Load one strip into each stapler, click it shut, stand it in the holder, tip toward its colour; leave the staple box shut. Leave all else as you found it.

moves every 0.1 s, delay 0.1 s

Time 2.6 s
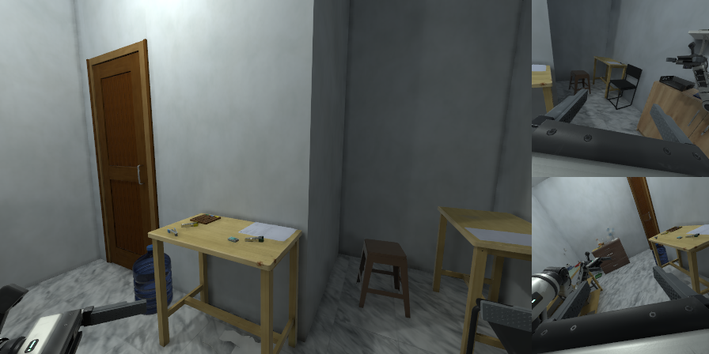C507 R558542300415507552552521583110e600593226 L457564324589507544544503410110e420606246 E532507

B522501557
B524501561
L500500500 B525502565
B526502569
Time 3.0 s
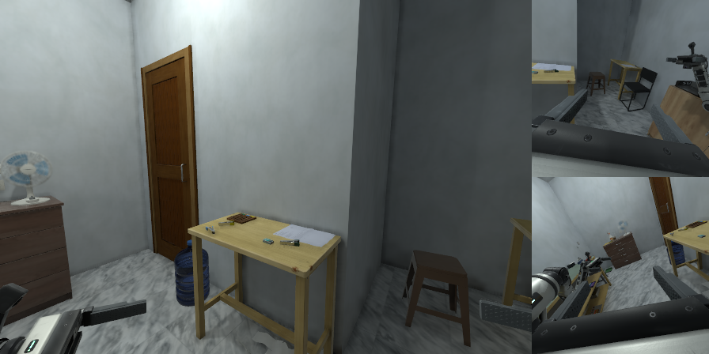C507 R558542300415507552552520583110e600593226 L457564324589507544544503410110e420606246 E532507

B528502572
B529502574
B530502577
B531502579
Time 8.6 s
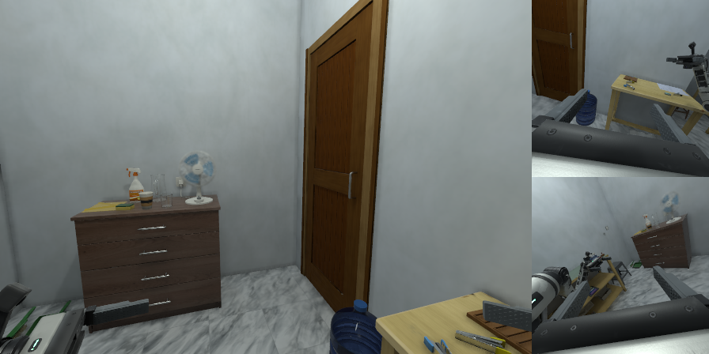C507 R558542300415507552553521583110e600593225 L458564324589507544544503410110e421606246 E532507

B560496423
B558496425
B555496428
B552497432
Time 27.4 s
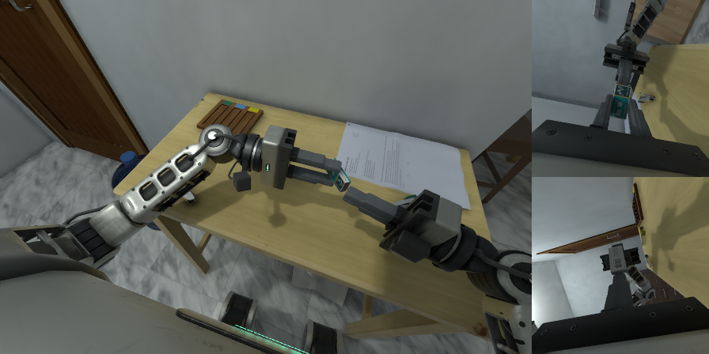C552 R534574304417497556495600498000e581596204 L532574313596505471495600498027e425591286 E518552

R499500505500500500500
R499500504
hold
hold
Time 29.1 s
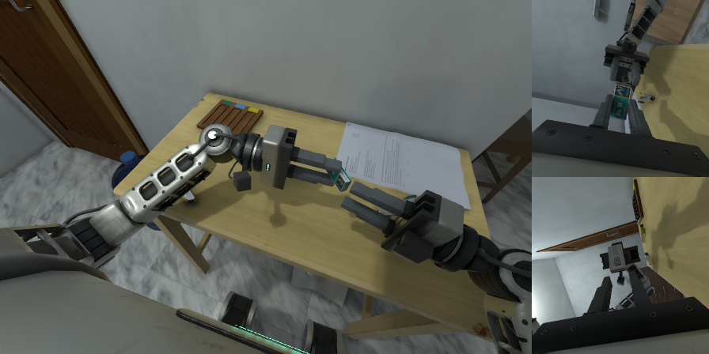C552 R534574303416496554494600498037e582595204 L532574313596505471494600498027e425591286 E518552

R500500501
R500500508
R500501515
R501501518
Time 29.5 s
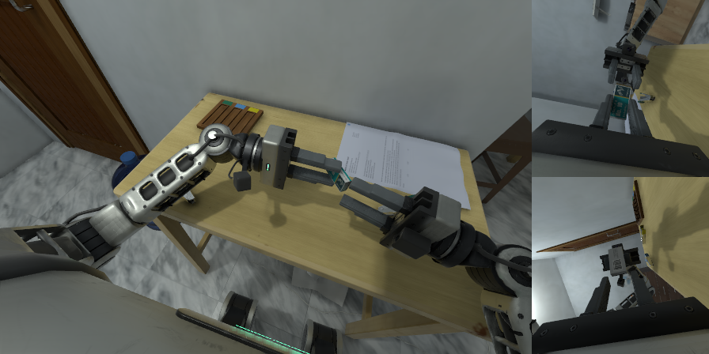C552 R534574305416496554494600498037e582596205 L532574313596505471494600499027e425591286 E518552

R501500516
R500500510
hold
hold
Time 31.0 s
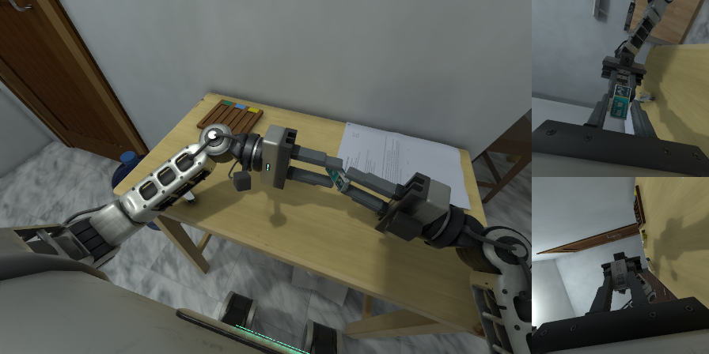C552 R534574311416496554494600498027e583597212 L532574313596505471494600499037e425591286 E518552

R497503500505497495500 L476501508498499502500
R492508501514491486500 L474503510494497505500
R488512504521487480500 L473507511487494509497
R486514505523486478500e506498529 L473512513481491513500
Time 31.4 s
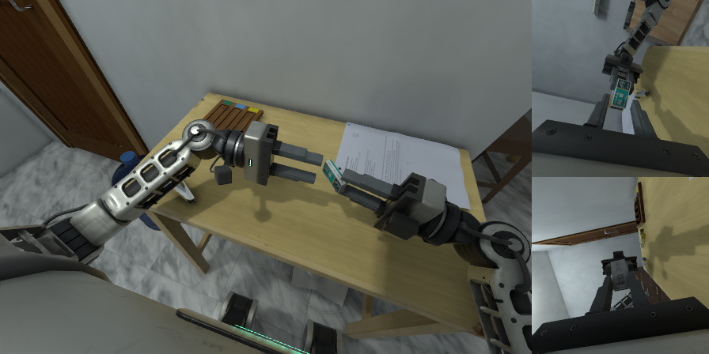C552 R532576311412499548504600508028e584597215 L523574316596507473491599494037e418588285 E518552

R484514505522486477500e504498530 L472515515477489516497
R483514507522486478500 L471516515475489518500
R481515509522486478500 L470516515475489518497
R480515511522487478500 L470516515476488518500
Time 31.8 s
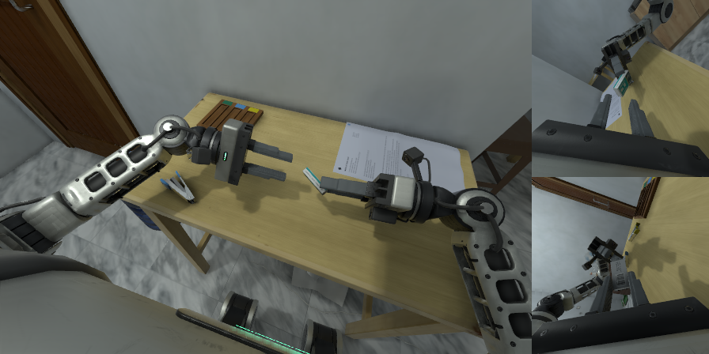C552 R525582313406516531529584545028e586596229 L510581322596523483472587460031e405580284 E518552

R478515512522487478500 L470517514475488518497
R476515514522486478500 L470517513475488518500
R475515516522486478500 L470516513475488518497
R474514518522486478500 L470516512475489518500
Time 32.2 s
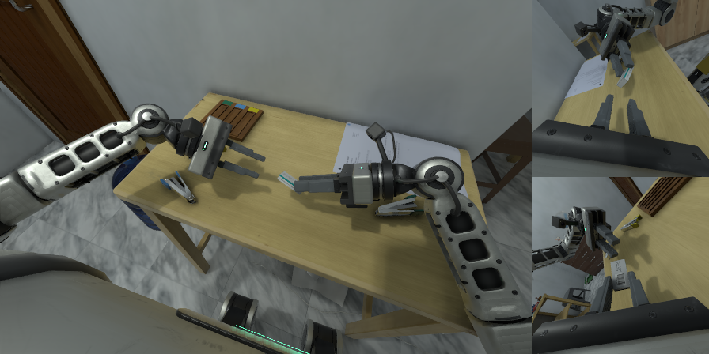C552 R516589319410539520539551576028e586592243 L497588328589543487463556426025e395569286 E518552

R472514519522486478500 L470516512476489518497
R470515521522487478500 L471515511476489518500
R476511517518490483500e484491524 L480513508481491515497
R489504508e491497510 L495510503489494509500
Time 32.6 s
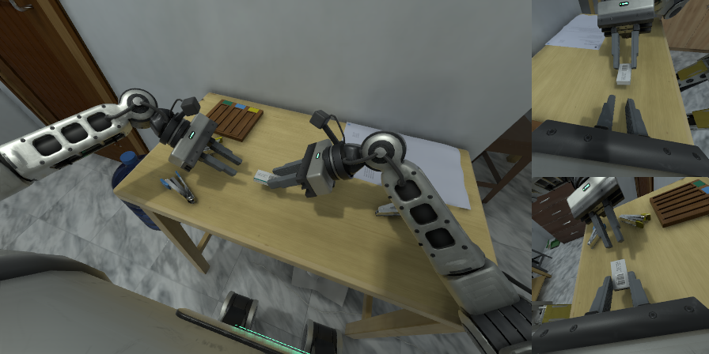C552 R503595327423561519531509595028e581587259 L484595333578560482468514406019e393561290 E518552

R499500501502499499500e498500501 L509507498494497504497
R501500500500500500500 L516506495
R500500500 L514504496500500500497
L507501498
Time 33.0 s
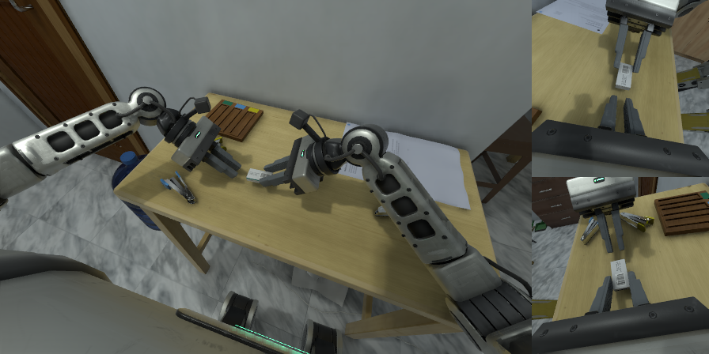C552 R500597329427565521527499596028e578586262 L486599333574564479473500404013e395563293 E518552

L502500499500500500497
hold
L500500500500500500497
L501500500501500500495
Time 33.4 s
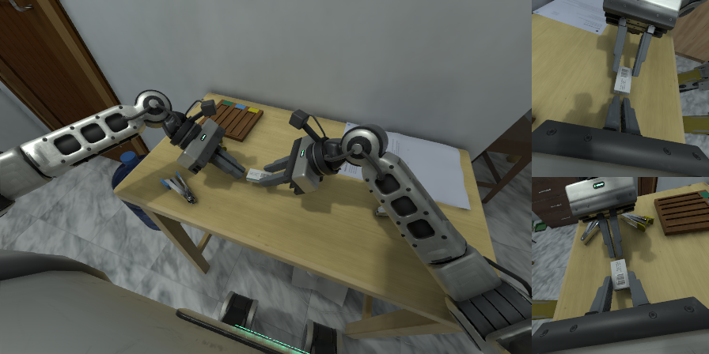C552 R500597329427565521527500596028e578586262 L487599333573565479473500404005e396564293 E518552

L504501500
L506502499500500499500
L506501499
L505500498
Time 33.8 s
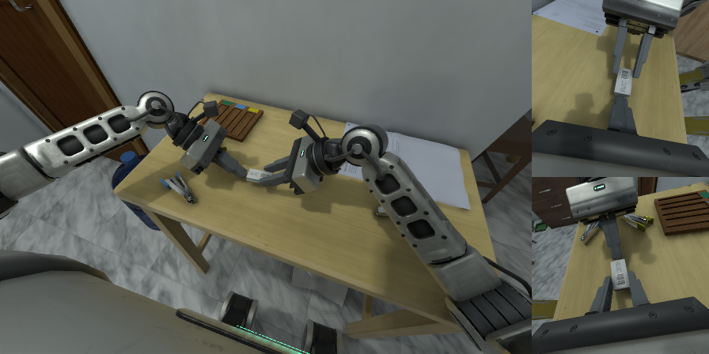C552 R500597329427565521527500596028e578586262 L489599333574564480473501404000e397564293 E518552

L505499498
L505500498
hold
hold
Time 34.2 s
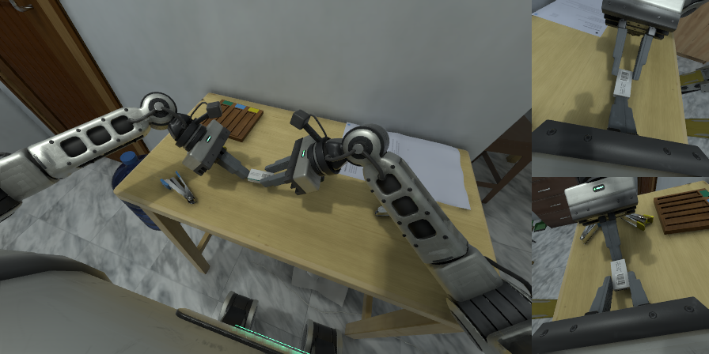C552 R501597329427565521527500596028e579586262 L490599332574564480473501404000e397565293 E518552

hold
L502498499
R500500499 L502498498500500500538
R513503494 L511498494
R528507489 L522498491
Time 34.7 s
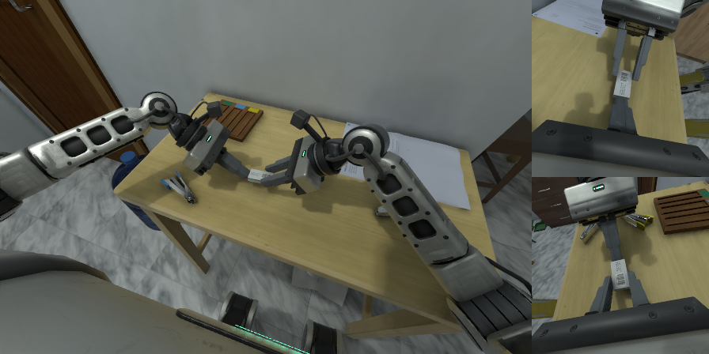C552 R501597329427565521527500596028e579586261 L491599332574564480473500404010e397565294 E518552

R537509486 L526498490
R535509486 L525497491
R524510490 L525498491
R513510495499499501511 L523498491
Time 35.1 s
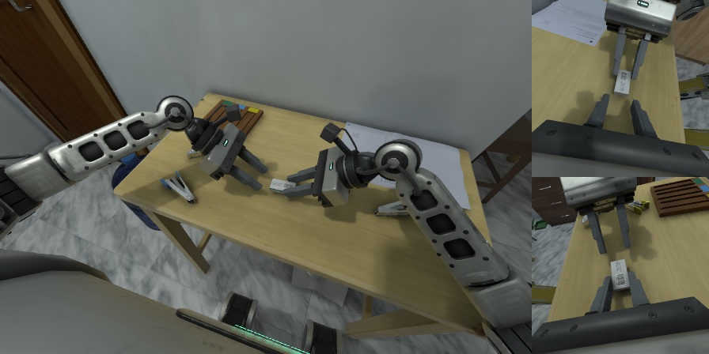C552 R515600324427565521527500596028e589587252 L501598328574564480473500404038e402568296 E518552

R505506499 L514499494
R501503500500500500500
hold
R501499500 L500500500
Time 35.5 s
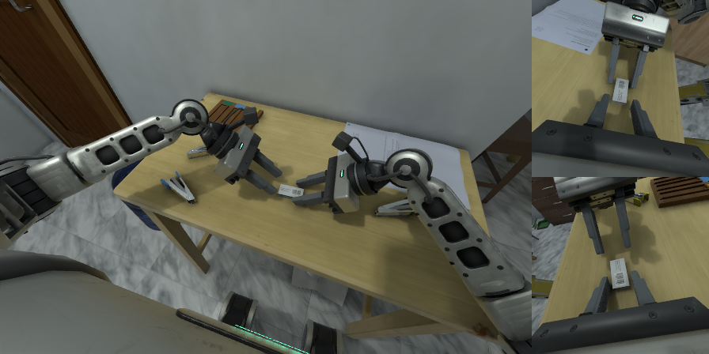C552 R518603322426564520527500596039e591587249 L507598325574564480473500404038e406570298 E518552

R506495498 L502502499
R511491497 L504504499
R514489496 L506505499
R513489497 L505504499
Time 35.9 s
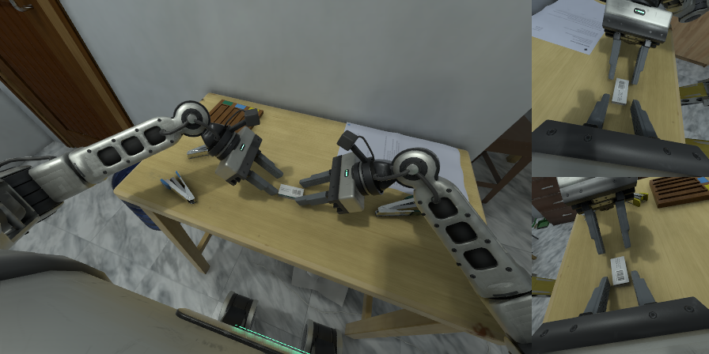C552 R521601322426564520527500596039e593586249 L508599325574564480473501404038e407571298 E518552

R508494498 L503502499
R502498499e499502498
hold
hold
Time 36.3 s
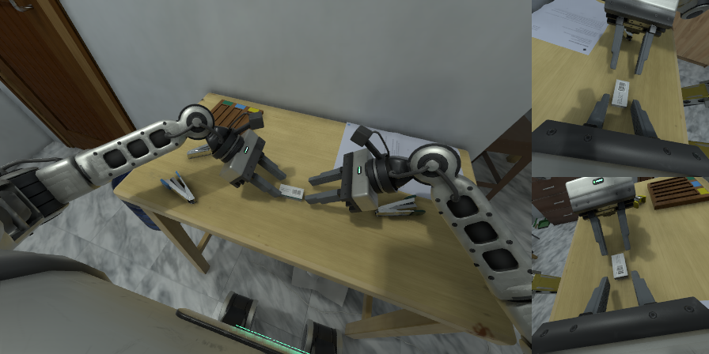C552 R525598321426564520527500596039e595586248 L510600325574564480473500404038e408572298 E518552

R502501500500500500497 L503503499
R503502499 L506507498
R504503499500500500497 L507508498
R504503498 L507507498
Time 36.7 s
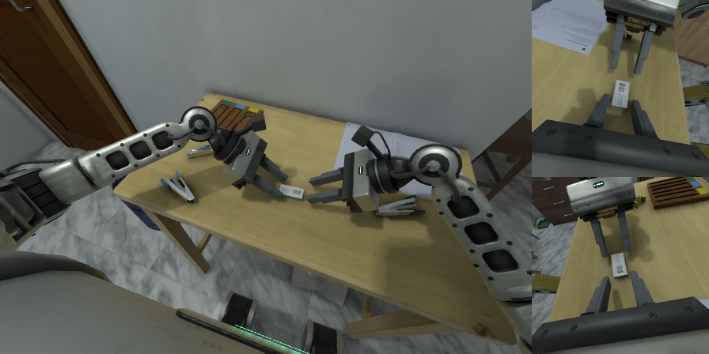C552 R525598320426564520527500596036e595586247 L511601324574564480473501404038e409573298 E518552

R504503498500500500497 L504505499
R504502499
R503501500500500500497
R501500500
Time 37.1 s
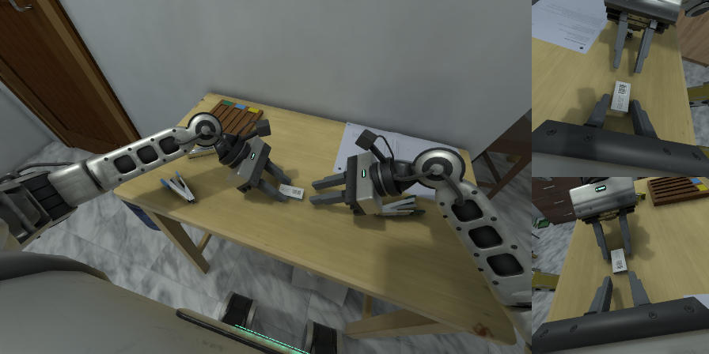C552 R527600320426564520527500596030e596586246 L513603324574564480473501404038e410574298 E518552

R500500500500500500497
L500500500499500500497
R500500500500500500497
L500500500500500500497
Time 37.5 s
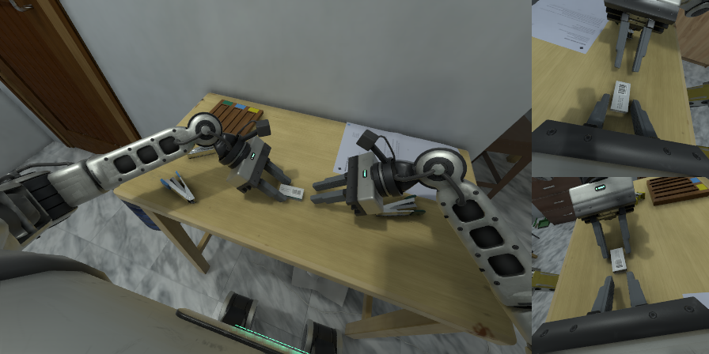C552 R527600320426564520527500596024e596586246 L513603324574564479473500404036e410574298 E518552

R500500500500500500497 L500500500501500500497
L500500500500500500497
R500500500500500500497 L500500500500500500497
L500500500500500500497
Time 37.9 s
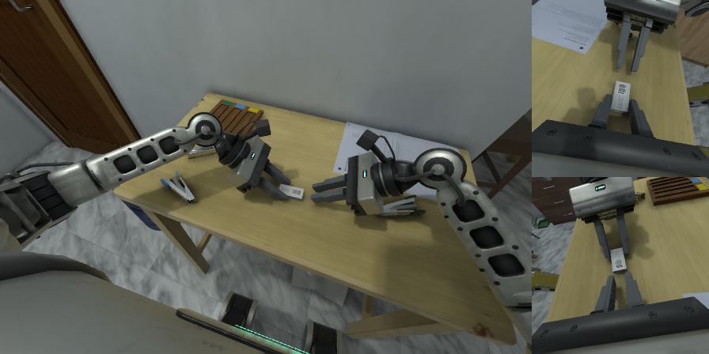C552 R527600320426564520527500596018e596586245 L513603324574564479473500404030e410574298 E518552

R500500500500500500497
L500499500500500500497
R498500501500500500497 L500494500
R497500501 L500489500
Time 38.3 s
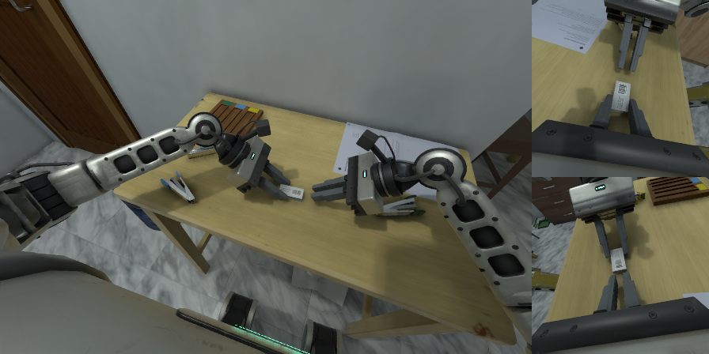C552 R527600320426564520527500596012e596586245 L513603324574564479473500404027e410574298 E518552

R496500501500500500497 L500486500500500500496
R496500501 L500487500500500500509
L500493500
hold
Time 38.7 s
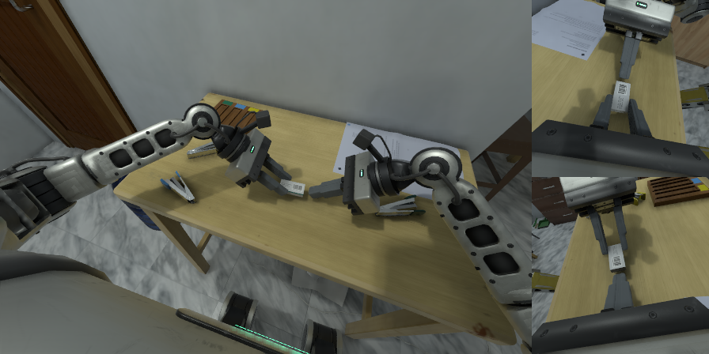C552 R526600320426564520527500596000e595586246 L513598324574564480473500404027e410572300 E518552

hold
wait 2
R496500501
R493500501
R492500502
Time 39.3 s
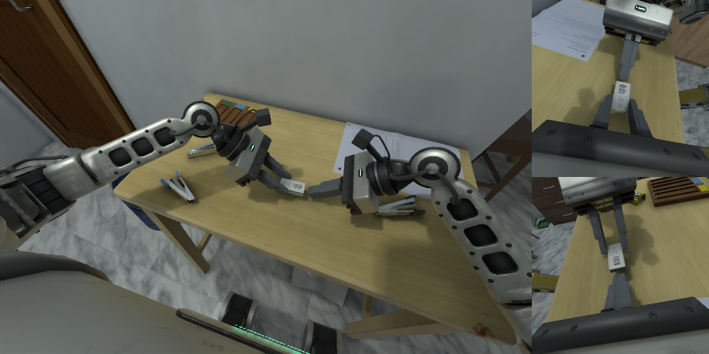C552 R525600320426564520527500596000e595586247 L513597324574564480473500404027e410572300 E518552

R493500502501501499500
R495500501
hold
hold
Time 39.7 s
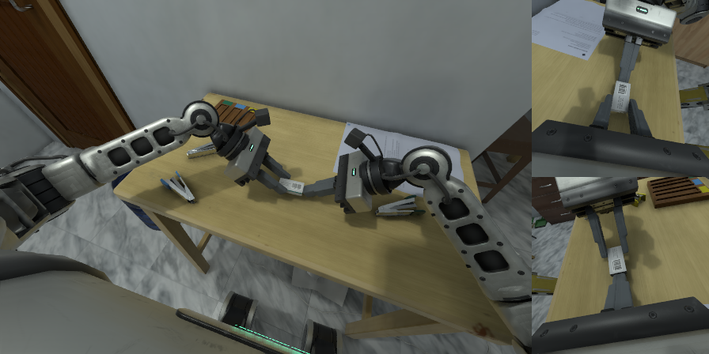C552 R523600321427565521528499596000e594586248 L512597324573565480473500404028e410572300 E518552

L502499499
hold
R496500500
R495500501
R494500501
R494499501
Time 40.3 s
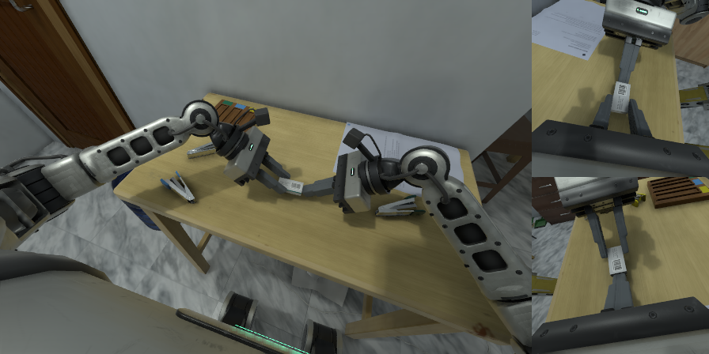C552 R522600321427565521528499596000e593586248 L512597324573565480473500404028e410572300 E518552

hold
R497500500
hold
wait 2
R500501499501499504500 L503500499500500500507
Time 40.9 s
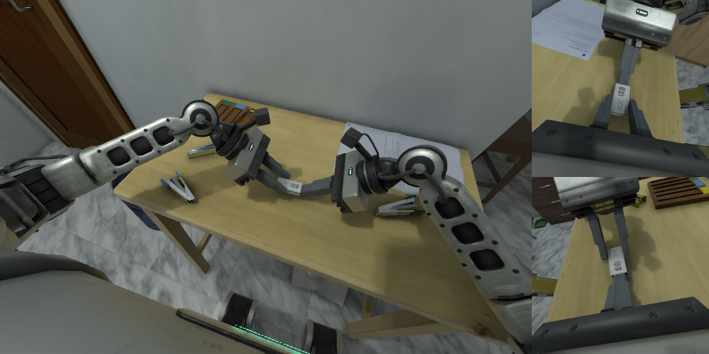C552 R522600321427565521528499596000e593586248 L512597324574565480473500404027e410572300 E518552

R503502499501499506500
R503503499501500504500 L502500499
R500502500
R498501500
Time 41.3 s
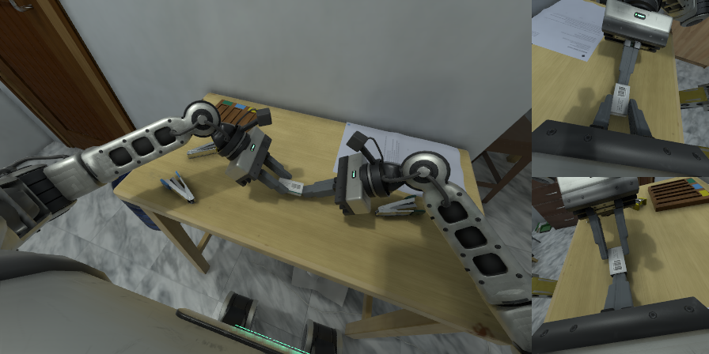C552 R522600321423561522527500596000e593587246 L513597324574565480473500404027e410572300 E518552

R497500501
R496500501
R495500501
hold
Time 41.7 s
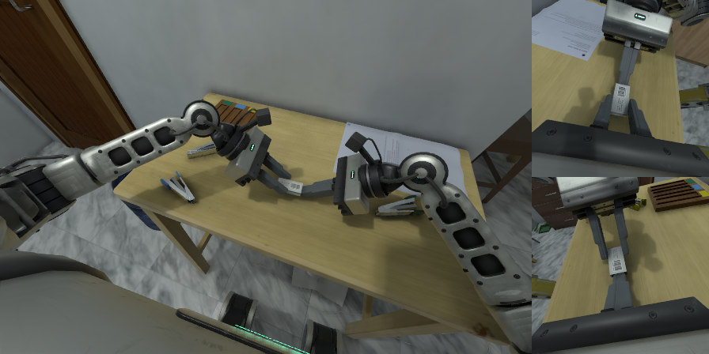C552 R522601321424561522527499596000e593587246 L513597324573565480473500404027e410572300 E518552

hold
R497499500
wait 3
R496500501
R495500501
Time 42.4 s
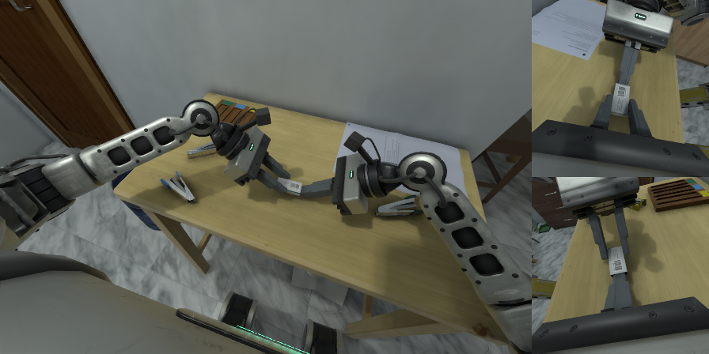C552 R521601321424561522527499596000e593587247 L512597324573565480473500404027e410572300 E518552

R494500501
R493500501
hold
hold
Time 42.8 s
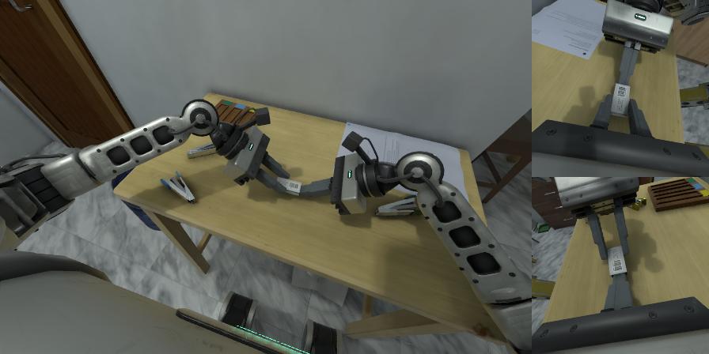C552 R521601322424561522527499596000e592588247 L512597324573566480474500404027e410572300 E518552

hold
R496499500 L504499497499501498509
R498499499
L504500498
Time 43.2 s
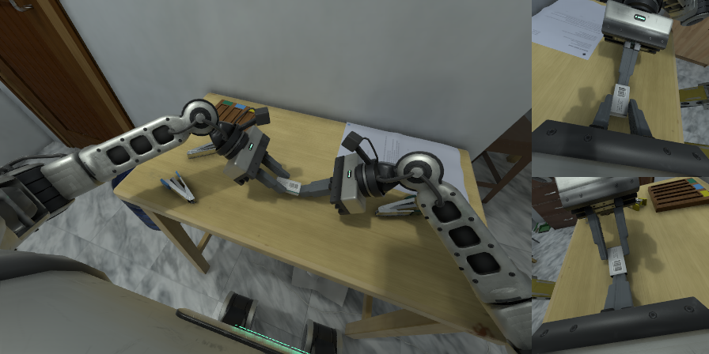C552 R520601322424561522527499596000e592588247 L512597324573565479473500404027e410572300 E518552

hold
hold
R505503498501500507500
R510505497503500511537 L502501499500500498500
R510502498501500504500 L503506499498500493500
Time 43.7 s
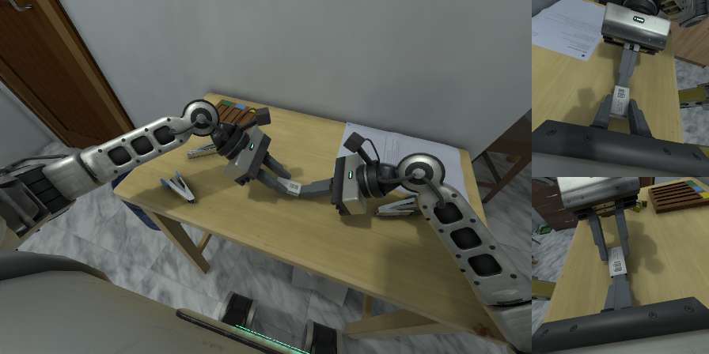C552 R521601321421557522527500596000e592588245 L513597324574564479473500404027e410572300 E518552

R503496500499500494500 L504510499496499488500
R500494501497500490500 L503512500497499489500
R500494500497500490500 L502510500499499494510
L501506500499500498500
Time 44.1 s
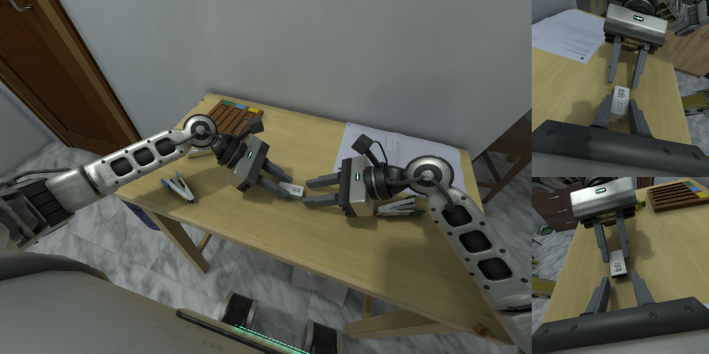C552 R524601321423560522527500596037e594587245 L514601323582553477473500404027e410576295 E518552

L499502500
R498501500 L493500502501500502500
R496503501 L486499504501500504500
R495504502 L482499505501500505500
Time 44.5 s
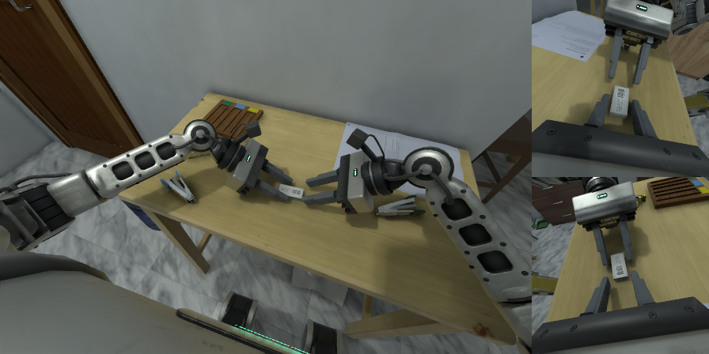C552 R523600321426564521527500596037e594586247 L513602324582552477473500404037e409576295 E518552

R496503501 L483499505501500504500
R498501501 L490500503501500503500
hold
R500500500
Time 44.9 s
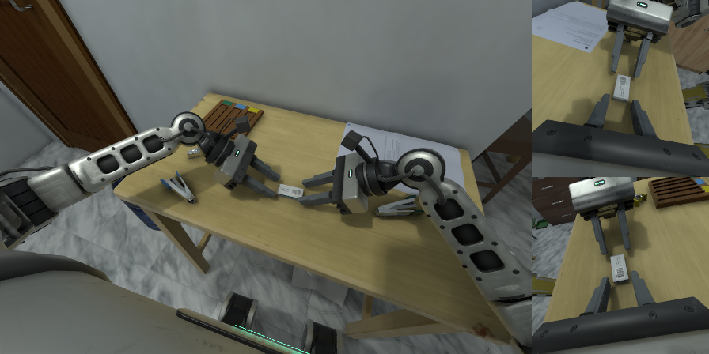C552 R522601321426564521527500596037e593586248 L507602326579557478474500404037e405573295 E518552

hold
R500501500500500499495 L501500500500500500495
R499504500 L504502499500500499500
R499506500 L506503498
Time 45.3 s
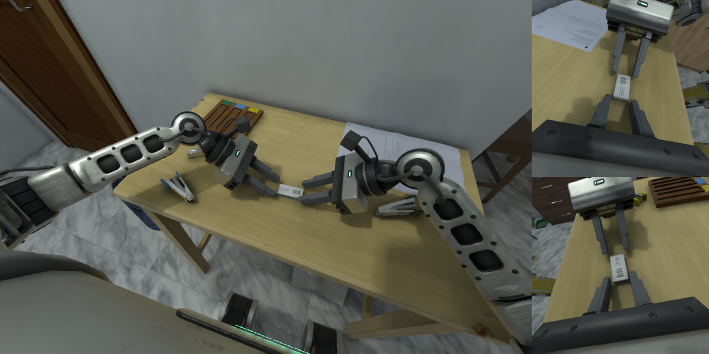C552 R521601321427565521527499596032e593586248 L507602326579558478474500404032e405573295 E518552

R500505499 L505503498
R500502499499499500500
hold
R500500501500500500500
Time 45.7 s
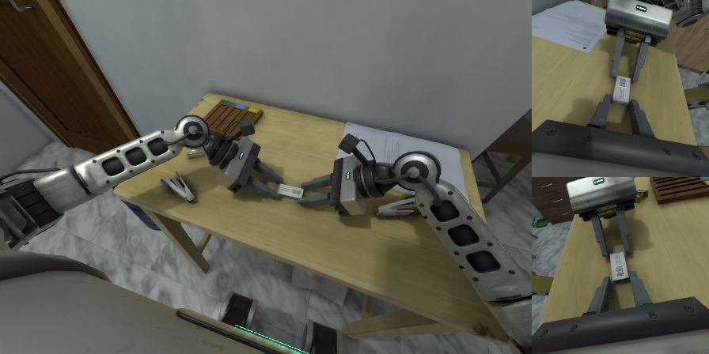C552 R521603321426565520526500596032e593587248 L509603325579557478473500404032e407574295 E518552

R500500500
R500500500500500500495 L499500500500500500495
hold
R500500500500500500497 L500500500500500500495
